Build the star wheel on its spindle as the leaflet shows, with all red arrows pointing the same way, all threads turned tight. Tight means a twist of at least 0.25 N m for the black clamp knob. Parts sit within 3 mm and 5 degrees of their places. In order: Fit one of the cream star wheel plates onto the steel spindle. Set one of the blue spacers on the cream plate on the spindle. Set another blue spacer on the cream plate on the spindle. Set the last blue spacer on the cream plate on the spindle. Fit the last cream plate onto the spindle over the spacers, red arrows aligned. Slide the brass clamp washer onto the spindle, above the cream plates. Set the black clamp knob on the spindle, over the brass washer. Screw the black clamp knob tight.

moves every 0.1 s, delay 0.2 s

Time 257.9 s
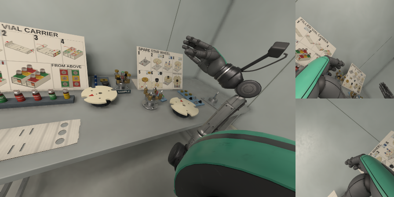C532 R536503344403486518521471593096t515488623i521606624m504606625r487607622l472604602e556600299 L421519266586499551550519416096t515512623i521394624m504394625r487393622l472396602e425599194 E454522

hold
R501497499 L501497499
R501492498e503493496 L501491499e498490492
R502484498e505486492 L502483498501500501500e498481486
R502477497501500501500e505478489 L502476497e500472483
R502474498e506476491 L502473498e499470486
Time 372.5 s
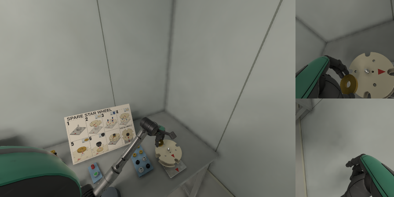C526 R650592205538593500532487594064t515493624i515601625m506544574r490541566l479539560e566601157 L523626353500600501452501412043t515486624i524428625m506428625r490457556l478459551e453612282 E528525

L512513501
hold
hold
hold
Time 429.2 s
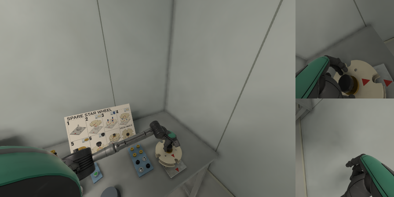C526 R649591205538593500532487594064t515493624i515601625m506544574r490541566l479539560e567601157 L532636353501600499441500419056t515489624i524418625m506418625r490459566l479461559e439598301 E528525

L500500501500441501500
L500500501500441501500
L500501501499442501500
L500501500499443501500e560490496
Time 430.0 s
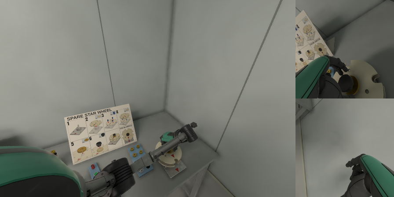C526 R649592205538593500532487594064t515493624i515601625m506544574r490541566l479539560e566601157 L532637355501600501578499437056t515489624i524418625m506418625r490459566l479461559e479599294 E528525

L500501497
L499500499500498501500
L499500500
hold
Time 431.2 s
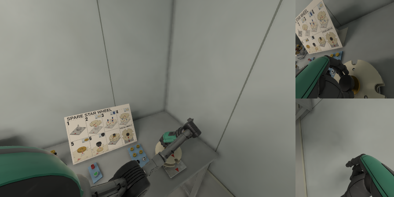C526 R649592205537593500532487594064t515493624i515601625m506544574r490541566l479539560e566601157 L532636354500600501582500443036t515479624i523428625m506427624r490459565l479461559e483599291 E528525

L498500500500555500500t504458482i498520494m500520492r500500497l501499498e445515504
L498499501500555500500m500520493l500500498
L498499501501554500500t501462485i498518495m500519494r499500497l500500498
L499499502501554500500t500466488i498516496m500515495l500500498
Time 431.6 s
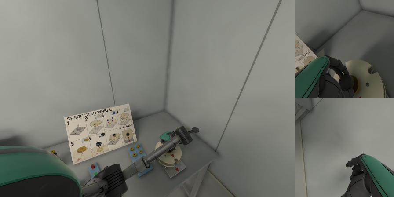C526 R649592205538593500532487594064t515493624i515601625m506544574r490541566l479539560e567601157 L532637354500600500523500403033t518477624i523430625m505428624r491459561l479460555e462605293 E528525

L499499502501555500500t498472491i499512497m501512496r500499497l500499498e452490513
L499500501501555500500t497478494i499509498m501509497r500499497l500499498
L499500501501555500500t496483496i500506499m501507498l500499498
L499500502500554500500t496486497i499505499m501506499r500499498l500499498
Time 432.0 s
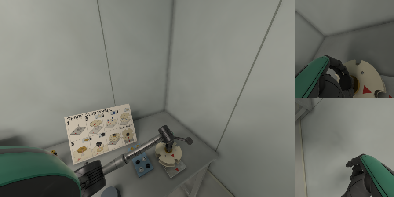C526 R650592205538593500532487594064t515493624i515601625m506544574r490541566l479539560e567601157 L532637354500600500451500413034t517478624i524430625m506428625r490459558l478459553e444603297 E528525

L499500502500554499500t497487497i499504499
L499500502500554499500t498482496i499506499m500508498r500498499
L499500502500555499500t499476494i499509498m500511497
L500500502500555500500t499472492i499511498m499513496
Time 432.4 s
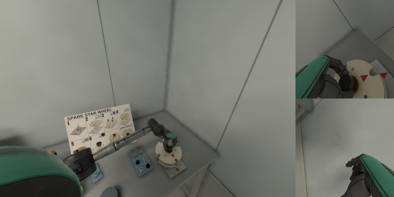C526 R650592205538593500532487594064t515493624i515601625m506544574r490541566l479539560e567601157 L532637353499600500405499469035t515479624i524429625m507428625r490458556l478458551e438594305 E528525

L501500502500555499500t499472491i498512497
L501500502500555499500
L501500501500555500500t499474492i498511497
L502500501500555500500
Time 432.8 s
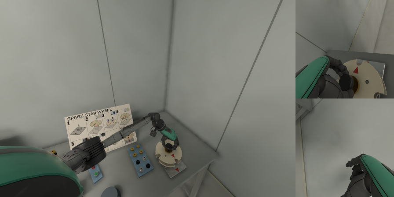C526 R650591205538593500532487594064t515493624i515601625m506544574r490541566l479539560e567601157 L532637354500600500409500542034t516478624i524430625m506428625r490457556l478458551e450588312 E528525

L502500501500551500500t499476493i499510498m500512496
L502500500500534500500t498477494i499509498m501511497
hold
Lt497478494m500510497
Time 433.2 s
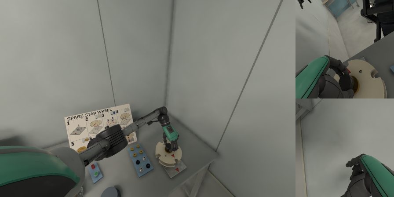C526 R649592205538593500532487594064t515493624i515601625m506544574r490541566l479539560e567601157 L531637354500600500453500588034t516478624i524430625m506428625r490457556l478458551e470577316 E528525

L502500500500501500500t497479494i499508498
Lm500509497
hold
Lt499477494i498509498m500511497
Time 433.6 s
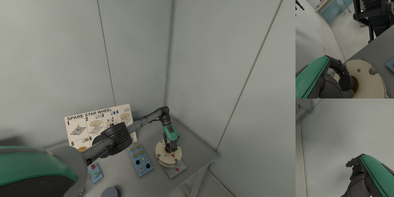C526 R650591205538593500532487594064t515493624i515601625m506544574r490541566l479539560e567601157 L531637354500600500455500590034t515478624i524430625m506428625r490457556l478458551e472576316 E528525

L501500500t499476493
hold
Li499510498m500512496
hold
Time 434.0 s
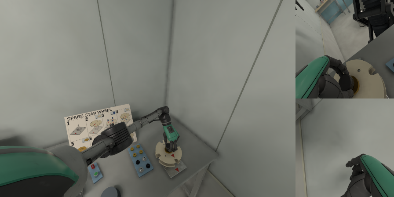C526 R650591205538593500532487594064t515493624i515601625m506544574r490541566l479539560e567601157 L531637354500600500455500590034t515478624i524430625m506427625r490457556l478458551e471576316 E528525

L502500500500503500500t499485497i499506499m500507498
L503500500500510500500t500498500i499501500m500501500
L503500500500514500500t500501500i499499500m500499500
L503500500500512500500t499501500i500498500m500498500
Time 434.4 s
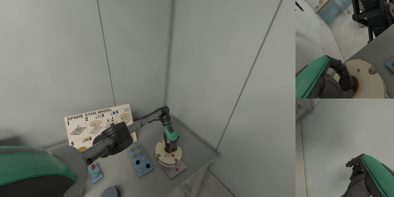C526 R650591205538593500532487594064t515493624i515601625m506544574r490541566l479539560e567601157 L531637354500600500460500592035t515479624i524429625m507427625r490457556l478458551e474575316 E528525

L502501500500501500500t498501500i500498500m500498500
L501500499500482500500t498502500i500498500m500497500
L499500499500466500500t499507499i500493500m500493500r500502502l500501502
L498499499500455500500t500509499i500492500m500493500r500501504l500501503
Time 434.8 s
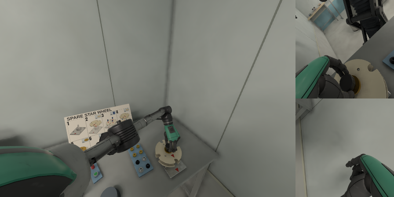C526 R649592205537593500532487594064t515493624i515601625m506544574r490541566l479539560e566601157 L532637354500600500460500592041t515482625i524427625m507425625r490457556l478458551e474575316 E528525

L499499499500448500500t500507500i500493500r500502507l501503504
L500499499500443499500t500502500l501501505e440527485
L501499499500442499500
L501499499500442499500r500500502l500500503
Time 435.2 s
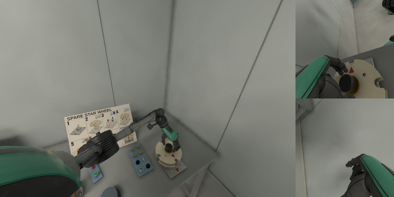C526 R650591205538593500532487594064t515493624i515601625m506544574r490541566l479539560e567601157 L532637353499600500412499547057t515490624i524419625m507418625r490459562l479461555e452587312 E528525

L501499499500442499500r500500502
L501499499500442498500l500500502
L502499500500442498500r500500502
L502500501500442499500
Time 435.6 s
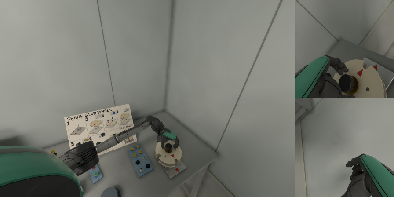C526 R650592205538593500532487594064t515493624i515601625m506544574r490541566l479539560e567601157 L532637353499600499405499469056t515489624i524418625m507418625r490459564l478461558e437593305 E528525

L502500501500442500500r500501501
L502500501500442500500
L502500501500442500500
L501500502500442501500
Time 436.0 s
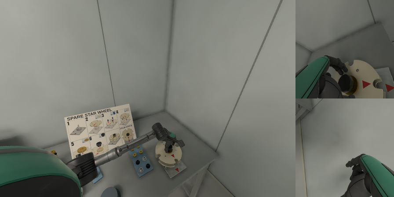C526 R650592205538593500532487594064t515493624i515601625m506544574r490541566l479539560e566601157 L533637353501600499455500411056t515489624i524418625m507418625r490460566l478461559e443601298 E528525

L501500502500441501500
L500500501500441501500
L500500500499442502500
L500500500499447502500
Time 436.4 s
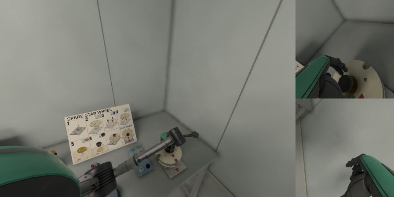C526 R649592205538593500532487594064t515493624i515601625m506544574r490541566l479539560e566601157 L533637354502600500533500406056t515489624i524418625m507418625r490460566l478461559e464605293 E528525

L501500500499454501500e545479504
L500499501500459501500e544480497
L499499501500471501500e538485490
L500501497499486501500
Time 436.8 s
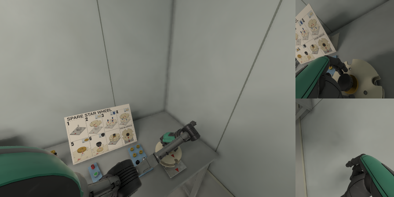C526 R649592205538593500532487594064t515493624i515601625m506544574r490541566l479539560e566601157 L533637355501600501584500446056t515489624i524418625m507418625r490460566l478461559e484598293 E528525

hold
hold
L500500500500500500500
hold
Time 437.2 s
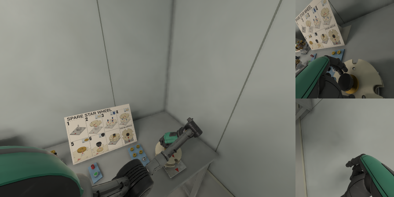C526 R649592205538593500532487594064t515493624i515601625m506544574r490541566l479539560e566601157 L533637354500600501590500457056t515489624i524418625m507418625r490460566l478461559e489596290 E528525

hold
L498500500500502500500t500496500i500503500m500503500
L495499500500503500500t500490500i500509500m500509500
L495500500500505500500t500492500
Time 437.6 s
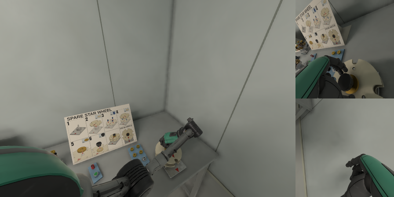C526 R649592205538593500532487594064t515493624i515601625m506544574r490541566l479539560e566601157 L533637354500600501590500457055t515488624i524419625m507418625r490460566l478461559e489596290 E528525

L498499501500509500500t501489499i499505500m499505499r500500499l500500499e488506503
L500499501500524500500t502475494i499511498m499510497r500500497l500500498e469511511
L500500501500541500500t504461486i498517495m499516494l501500497
L498500500500552500500t504459484i498518495m500517494r500500497e444518508
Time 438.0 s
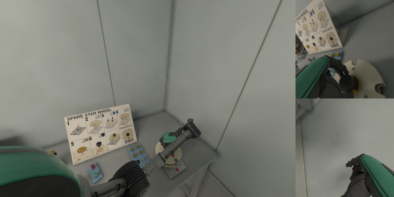C526 R649592205538593500532487594064t515493624i515601625m506544574r490541566l479539560e566601157 L532637354500600501582500443037t515479624i523428625m506427624r490460565l478461558e483599291 E528525

L498500500500554500500t504458483i498520494m500520493r500500497l501499498
L498500501501555500500r500500497l500500498
L499500501501555500500t502461484i498518495m500518494r500500497l500500498
L499500501501555500500t501465487i498515496m500515495r500500497l500500498
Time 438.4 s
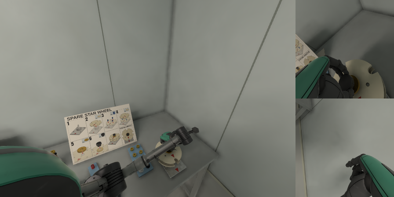C526 R650592205538593500532487594064t515493624i515601625m506544574r490541566l479539560e567601157 L532637354500600500524500403033t517478624i524430625m506429624r491460561l479460555e462605294 E528525

L499500501500554500500t500471491i498512497m500512496l500499498
L499500501500554500500t499476493i498510498m500510497r500499498l500499498
L499500501501555500500t498480495i499508499m500509498l500499498
L499500501501555499500t498482496i499507499m500508498r499499499
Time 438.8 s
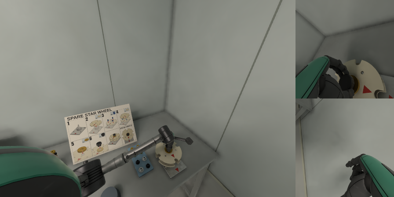C526 R650592205538593500532487594064t515493624i515601625m506544574r490541566l479539560e567601157 L532637354499600499451499413034t517478624i524429625m506428625r491460558l479459553e444602298 E528525

L500500501500554499500t498483496m500508498r499499499l500499499
L500500502500554500500l500499499
L500500502500554500500t499481495i499508498m500509497r500499499
L500500502500555499500t499476494i499510498m500511497r500498499
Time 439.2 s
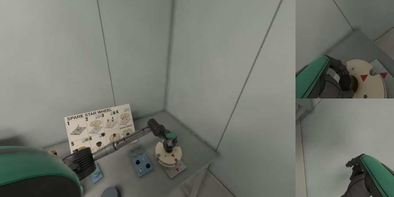C526 R650591205538593500532487594064t515493624i515601625m506544574r490541566l479539560e567601157 L532637353499600500405499469035t516478624i524429625m506428625r490459557l478458551e438594305 E528525

L500500501499555499500t500473492i499511497m500512496
L500500501500555500500t500471491i498512497m500513496
L501500501500555500500
L501501500500555500500t500472492
